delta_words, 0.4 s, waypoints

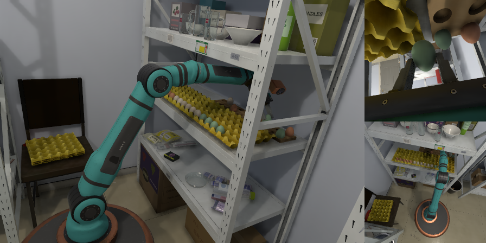R 464 409 1122, 34 71 -62, 88 0 48, 40. Base. Camera 1410, 4 39 92, 99 -10 0

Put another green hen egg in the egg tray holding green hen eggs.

R left 153 up 1 near 83 tipaway 0 close 2 B500500500
